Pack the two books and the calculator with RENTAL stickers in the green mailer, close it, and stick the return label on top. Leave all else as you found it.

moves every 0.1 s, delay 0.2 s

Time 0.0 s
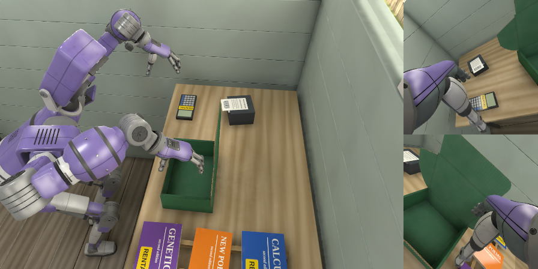C548 R482688388500600500599500513096t515488623i521606624m504606625r487607622e396652342 L459681499500600500401500487096t515512623i521394624m504394625r487393622e407667558

hold
R500498500 L500498500
R499492500e499493500 L499492500e506501498
R499485500e498486500 L499485500e509499496
R499479500500500499500e498480500 L499480500e508494495
R500476500e498477501 L499476500e507489494
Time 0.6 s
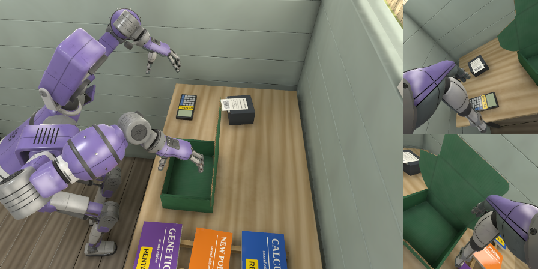C548 R481685388500600500599500513096t515488623i521606624m504606625r487607622e396649342 L459677499500600500401500487096t515512623i521394624m504394625r487393622e409666557

R500472500e498474503 L500472499500500499500e506485493
R500475500e498476503 L500475500e504485494
R500479500e498479502 L500480500e502486496
R500484500e499481501 L500484500e502487497
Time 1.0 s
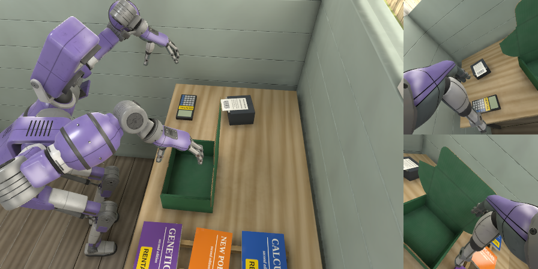C548 R481674388501600500599499513096t515488623i521606624m504606625r487607622e395639343 L459666499501600500401501487096t515512623i521394624m504394625r487393622e412661554

R500482500e499480501 L501481500e502486496
R500480500e499479501 L500480500e502485496
R500480500e499479501 L500480500e502484496
R500478500e499478502 L500478500e502483496
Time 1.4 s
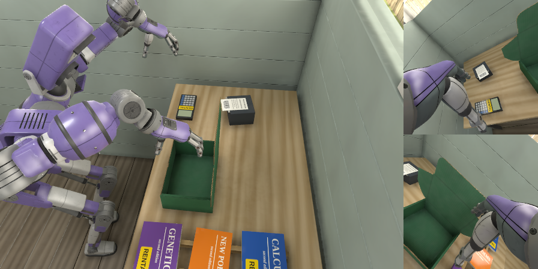C548 R481666388501600500599499513096t515488623i521606624m504606625r487607622e395630344 L459658499501600500401501487096t515512623i521394624m504394625r487393622e413655553

R501480500e499479502 L500480500e502484496
R501480500e500480502 L501481500e501484496
R500480500e500480501 L501480500e500483497
R500480500e500480501 L500480500e499481498
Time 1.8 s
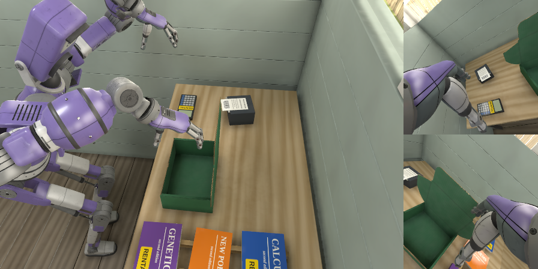C548 R481657388501600500599499513096t515488623i521606624m504606625r487607622e394621344 L459649499501600500401501487096t515512623i521394624m504394625r487393622e413648551

R501484500e500480501 L500484500e498483499
R501490500e501485500 L501491500500500501500e498488500
R501497500500500501500
L501500500
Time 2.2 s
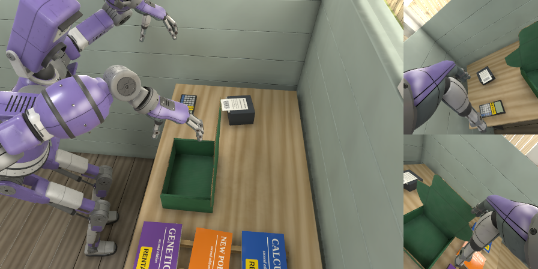C548 R482650388501600500599499513096t515488623i521606624m504606625r487607622e394613345 L459642499501600500401500487096t515512623i521394624m504394625r487393622e412641550

hold
hold
hold
R494511493500501497500t500502501i500498501m500497500r500497500
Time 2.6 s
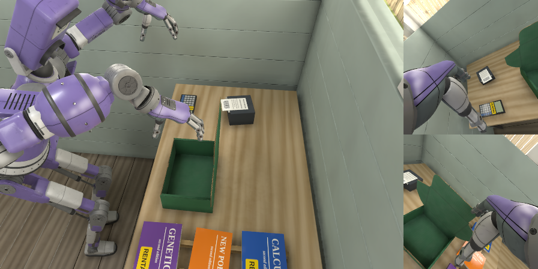C548 R482651388500600500599500513096t515488623i521606624m504606625r487607622e395613345 L459643499500600500401500487096t515512623i521394624m504394625r487393622e412641551

R487524485500502494500t500508501i500492501m500492500r500492500
R481534477500503492500t500511501i500489501m500488500r500488500
R479537475500503491500t500512500i500487500m500488500r500488500
R483532481500503492500t500512500i500489500m500488500r500488500
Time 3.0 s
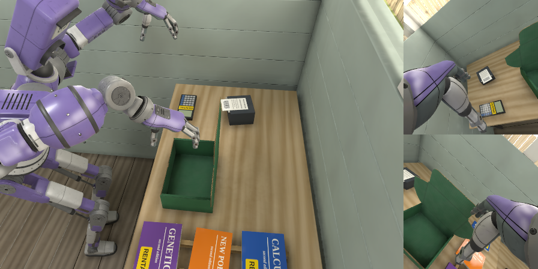C548 R477659382507600500599493510087t515495624i521597626m504599625r488599622e388623336 L459643499500600500401500487096t515512623i521394624m504394625r487393622e412641551

R488525487500502494500t500512500i500489500m500488500r500488500
R489522488500501495500t500506500i500498500m500498500r500494500
R489521489500501495500t500502500i500499500m500499500r500499500e516604499
R487528486500502494500t500501500i500499500m500499500r500498500e507603513 Le500500500
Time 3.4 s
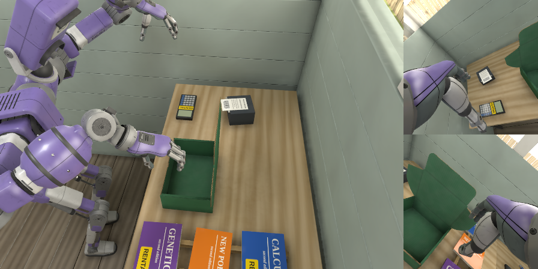C548 R472671375518598500598482507061t515509624i521585626m504585625r488585622e386655327 L459643499500600500401500487096t515512623i521394624m504394625r487393622e412641551

R481537477499504493500t500513500i500492500m500494500e486598522
R478541473499504491500t500503500i500497500m500497500e466585528
R477542472499504491500t500507500i500496500m500497500e451569531
R477544471500504491500t500496500i500501500m500499500e444559537
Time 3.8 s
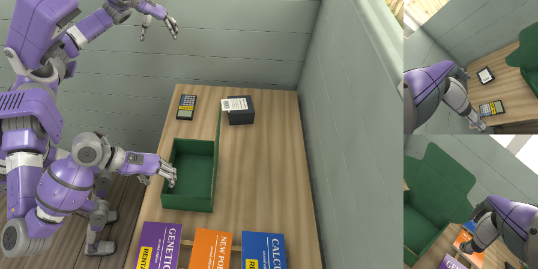C548 R464687366532595500595468503051t515515624i521581626m504583625r488583622e382696335 L460643499500600500401500487096t515512623i521394624m504394625r487393622e412641551

R478543472500504491500
R477544473499504491500t500496500
R478542475499504490500
R478543475500504490500
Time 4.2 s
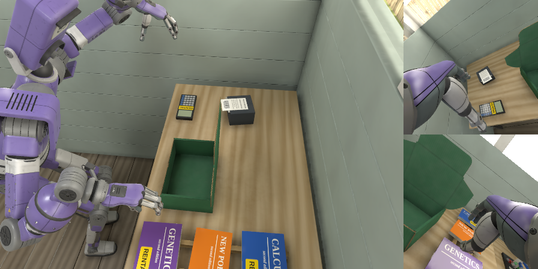C548 R456703356543590498590457498054t515513624i521581626m504582625r488583622e358718353 L459643499500600500401500487096t515512623i521394624m504394625r487393622e412641551

R479541476500503491500
R483534479500503493500
R487526483500503494500
R493515491
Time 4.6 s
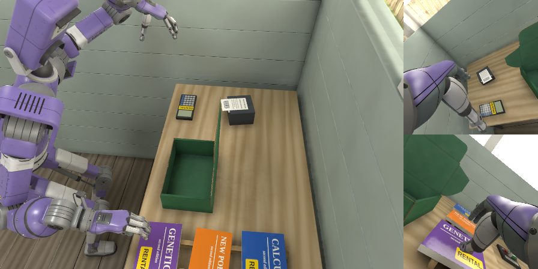C548 R448719346555584496583445494054t515512624i521582626m504582625r488583622e339723370 L459642499500600500401500487096t515512623i521394624m504394625r487393622e412641550

R497506497
R500501500500500500500
hold
R500501500
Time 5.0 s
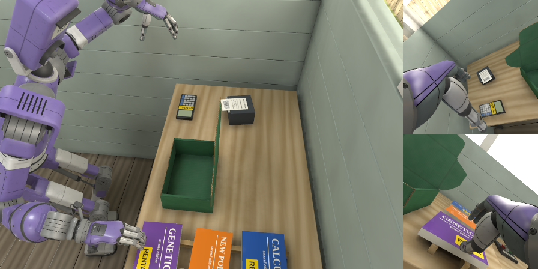C548 R447723344557582495581442493054t515512624i521582626m504582625r488583622e335723373 L459643499500600500401500487096t515512623i521394624m504394625r487393622e412641550

R504509500
R508520500e506506508
R510526499e507508509
R509526499
R507522500
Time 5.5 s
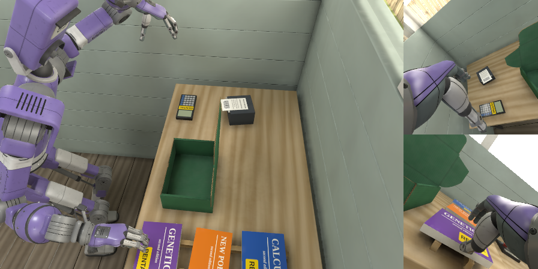C548 R449730344557582495581442493054t515512624i521582626m504582625r488583622e337725375 L459642499500600500401500487096t515512623i521394624m504394625r487393622e412641551

R504516500
R504511499
R506507500
R508504499
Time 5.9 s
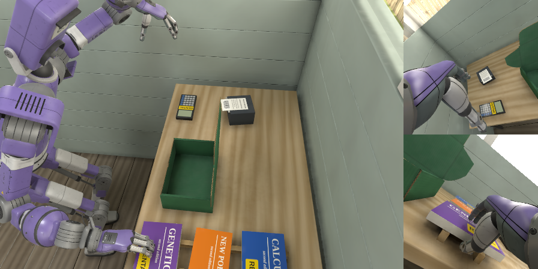C548 R451737343557582495581442493054t515512624i521582626m504582625r488583622e339726376 L459642499500600500401500487096t515512623i521394624m504394625r487393622e412641550

R508502499
hold
R502500500
hold
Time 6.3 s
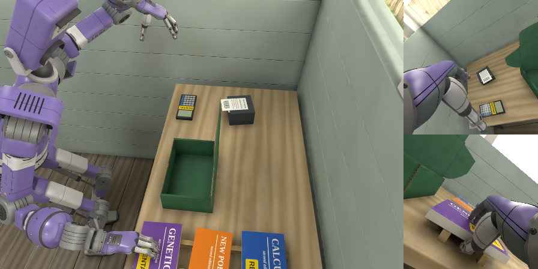C548 R454738343557582495582443493055t515512624i521582626m504582625r488583622e341727376 L459642499500600500401500487096t515512623i521394624m504394625r487393622e412641550

hold
Ri500498500m500498500r500498500
Ri500495500m500495500r500495500
hold
Ri500495500m500500499r500495500
Rt500509499m500498499r500496500
Ri500498499
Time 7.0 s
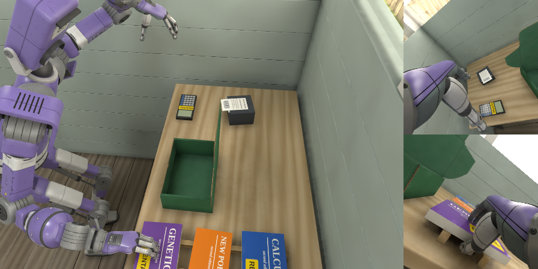C548 R455738343557582495581442493053t515511624i521578626m504580626r488578622e341727376 L459642499500600500401500487096t515512623i521394624m504394625r487393622e412641550

Rt500509499i500497499m500498500r500497500
R500499500500501500500t500509500i500495500m500496500
R500497500t500509500i500495500m500495500
R499494500500500499500t501510499i500494499
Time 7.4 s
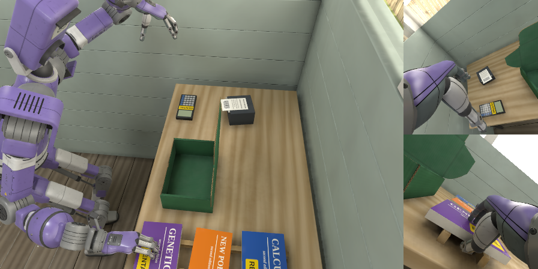C548 R454738343558582495581442493050t515514624i521578625m504580625r488575622e341727376 L459642499500600500401500487096t515512623i521394624m504394625r487393622e412641550

R499493500t501512499i500493499m500494499r500498499
R500492500500500499500t501513498i500492499m500494499
R500490500t500512498i500492499m500494499r500498500
R501488500500500499500t500513498i499491499m500494499
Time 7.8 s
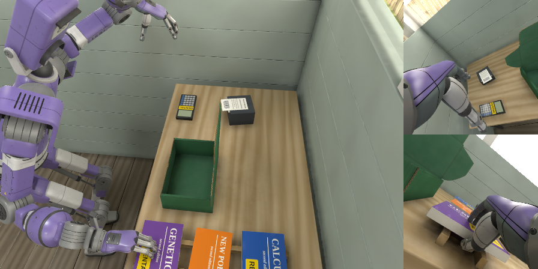C548 R454736343559580495580441493038t516520624i521573625m504575625r488572621e341727376 L459642499500600500401500487096t515512623i521394624m504394625r487393622e412641550

R501487499500500498500t500512498i499491499m500494499
R502486499t500512497i500490498m500494499r500498500
R504485500500500498500t501513497i500490498m500495499
R506484500499500498500t501513497i500489497m500495499r500497500
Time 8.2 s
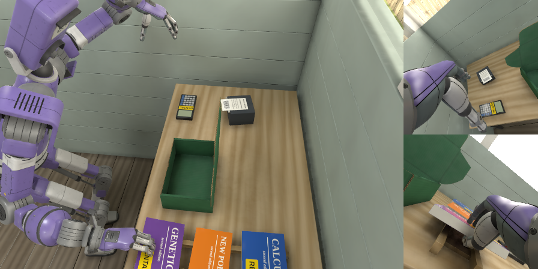C548 R454731343561579495579439492026t515527623i520568625m504569624r488571622e341726375 L459642499500600500401500487096t515512623i521394624m504394625r487393622e412641550

R507482499499500497500t501513497i500489497m500495499
R509480499500500497500t501514496i500489497m500495499r500497499e512503496
R510481499500500497500t501515495i499489497m500495499r500497499e514503496
R511483499500500497500t501516495i499489497e514502495
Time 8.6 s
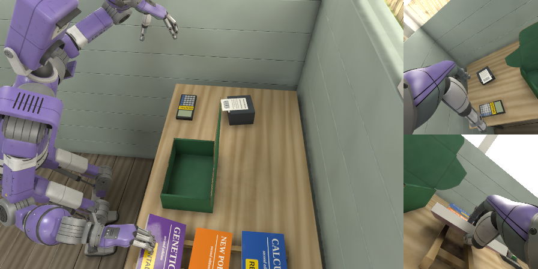C548 R457724343564577494576436493018t516531623i521564624m504564623r488568621e345727373 L459642499500600500401500487096t515512623i521394624m504394625r487393622e412641550

R510485499t501517495i499488497m500495499e513501495
R507490500500500498500t502518494i500487496m500494498r500499500
R503495500t502520493i500485495m501493498r500499500
Rt502521492i499484494m501491497r500498500
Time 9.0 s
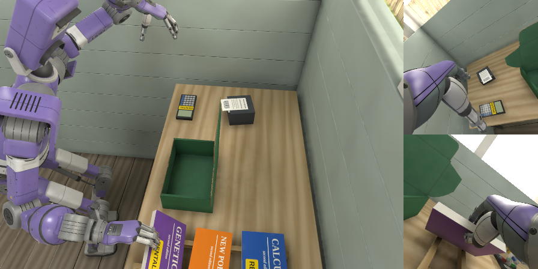C548 R462717342566575494574433493015t515533622i521563625m504564624r488566621e350728371 L460642499500600500401500487096t515512623i521394624m504394625r487393622e412641551

Rt502522492i499483494
Rt503524491i499483494m500491497r500497500
R500489500
R501476501
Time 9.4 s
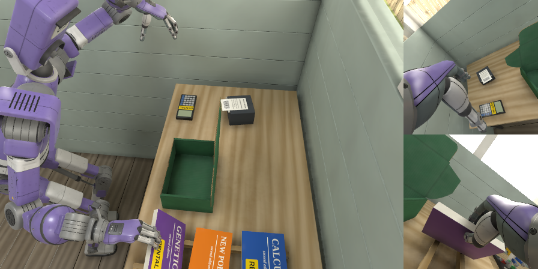C548 R462717342567574494574433493014t515533623i521562625m504563625r488564621e350728371 L459643499500600500401500487096t515512623i521394624m504394625r487393622e412641551

R509467502500500503500i499483493m500491496r500497499
R519464502500500508500
R530460504501501511500
R535459507501502513500
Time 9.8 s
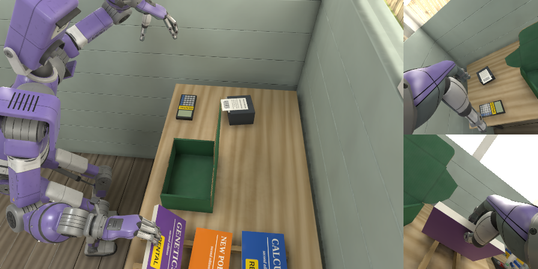C548 R465707343564577494576436493014t515533623i521562625m504562625r487563621e359725363 L459642499500600500401500487096t515512623i521394624m504394625r487393622e412641551

R532465518501502511500
R526473532501502507500
R518484545500501502500e534491497
R509495551500500498500
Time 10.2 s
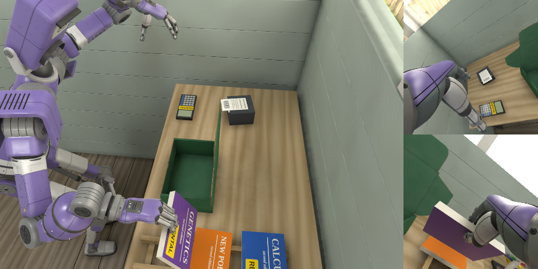C548 R478693348550587494586450490014t516533623i521562625m504562625r487563621e382714349 L460643499500600500401500487096t515512623i521394624m504394625r487393622e412641551

R504501554500500495500
R503502555500499494500
R503503554500499495500
R503504555499499495500
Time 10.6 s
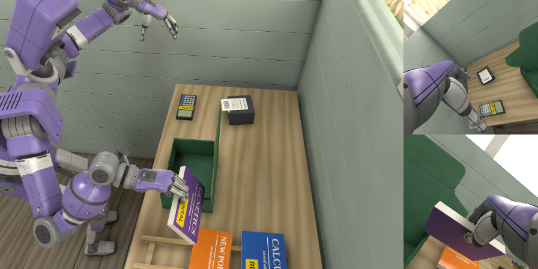C548 R482691370552585493584448489014t516532623i521562625m504562625r487562621e390717354 L459642499500600500401500487096t515512623i521394624m504394625r487393622e413641550

R503505556499500494500
R502506555500500494500
R502506552500499494500t501524491
R502507550499499494500
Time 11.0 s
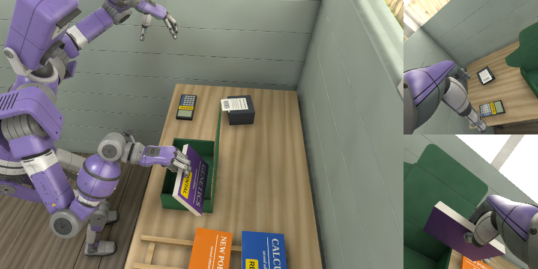C548 R484693393558581493580441490014t516532623i521562625m504562625r487562621e397723367 L460642499500600500401500487096t515512623i521394624m504394625r487393622e413641550

R501506542499500494500
R500505533500500495500
R500502519
hold
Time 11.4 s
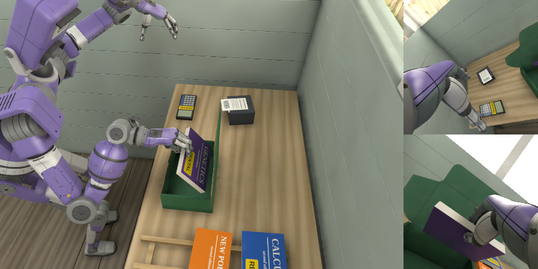C548 R485695413565576492575435491014t515532623i521562625m504562625r487562621e398728380 L460643499500600500401500487096t515512623i521394624m504394625r487393622e413641550

R500499500 L500500500
hold
R500500500
R501510499499500499500
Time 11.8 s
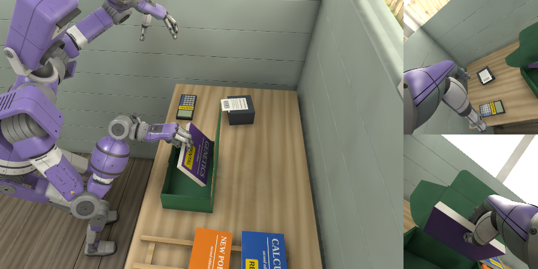C548 R485696416565575493575434491014t515532623i521562625m504562625r487562621e398728382 L460643499500600500401500487096t515512623i521394624m504394625r487393622e412641550

R502524499
R502534499498499498500
R502536500e473505491
R503533500499499498500e478503493
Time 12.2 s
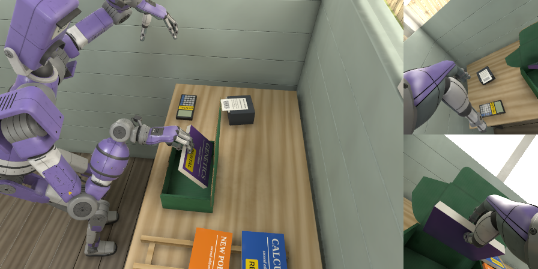C548 R485703416566575492574434492014t515532623i521562625m504562625r487562621e391730380 L460643499500600500401500487096t515512623i521394624m504394625r487393622e412641551

R503529500499500498500t500524491r501498499e483503497
R503520499499500499500
R502514500
R503512499
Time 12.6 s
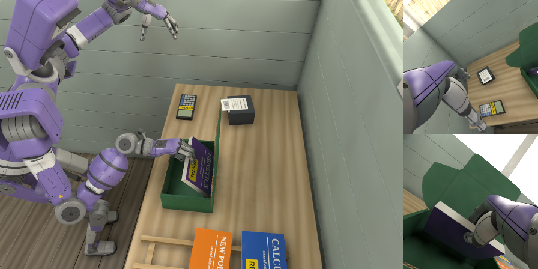C548 R487716416568573491573432494014t515532623i521562625m504562625r488562620e384732378 L460643499500600500401500487096t515512623i521394624m504394625r487393622e412641551

R503511500
R502507500
hold
hold
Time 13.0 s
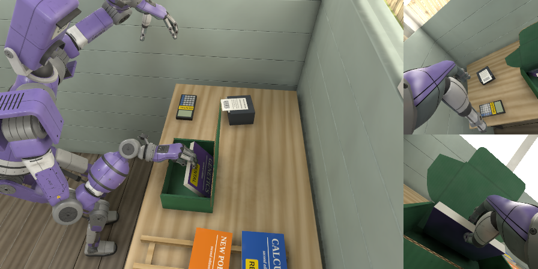C548 R488722416568573491573432494014t515532623i521561625m504562625r488563620e382732378 L460643499500600500401500487096t515512623i521394624m504394625r487393622e412641551

hold
Rt501500500i500506500m500507500r500507500
Rt500501500i499509501r501510501
Rt500501500i499513502m500513504r502513503
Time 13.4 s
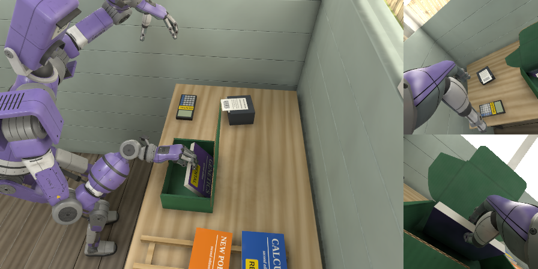C548 R488722416568573491573432494014t515532623i521562625m504562625r488563620e382732378 L460643499500600500401500487096t515512623i521394624m504394625r487393622e412641551

Rt500501500i500513502m500513503r501513502
R500501500i501513501m500513503r500513501
Ri501513500m500513501r499513501
Ri501513499m500514501r499513500
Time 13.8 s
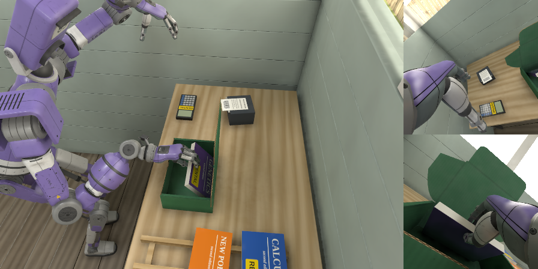C548 R488722416568573491573432494030t515531624i520577627m504577628r490578623e382732378 L459643499500600500401500487096t515512623i521394624m504394625r487393622e412641551

Ri501513498m500514500r499513499
Ri501513498m500514499r500513498
Ri501513498m500514499r500513498
Ri501513497m500514498r500513497
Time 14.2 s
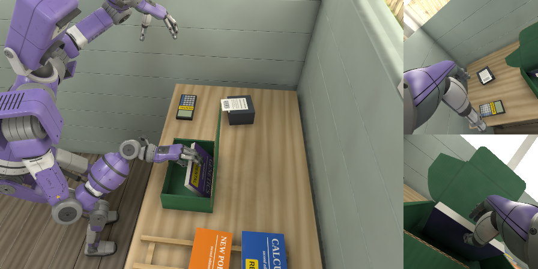C548 R488722416568573491573432494047t515531624i522593626m504594629r488595623e382732378 L459643499500600500401500487096t515512623i521394624m504394625r487393622e412641551

Ri501513496m500514497r499513496
R501500499500500501500i501513495m499514496r499513495
R501500499501500505500i500512495m499513496r499513495
R500500500501501509500i500510495m500513495r499512494
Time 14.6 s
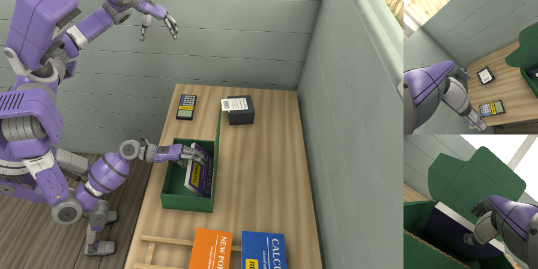C548 R488722416568573491573432494065t515531624i523610622m503612626r488612619e382732378 L459643499500600500401500487096t515512623i521394624m504394625r487393622e412641551

R497504501501501510500i500507496m500513494r499512493
R494509501502500510500i501505496m500513493r499510494
R493512501502500510500i501505497m500511494
R493514500502500511500i501505497m500508496r500504498
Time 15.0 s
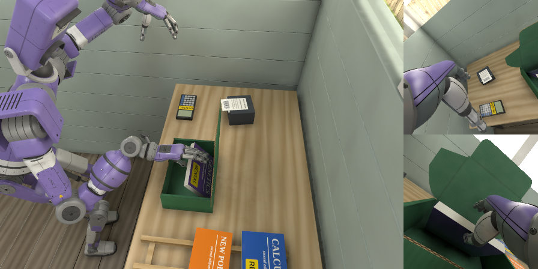C548 R487724416558581492580441492079t515531624i523622616m503629620r487628611e386732379 L460643499500600500401500487096t515512623i521394624m504394625r487393622e412641551

R493516501502500512500
R494517501502501513500i500505496m500501499
R496516501502501512500t500502499i500505496
R497516500502500512500i500505496
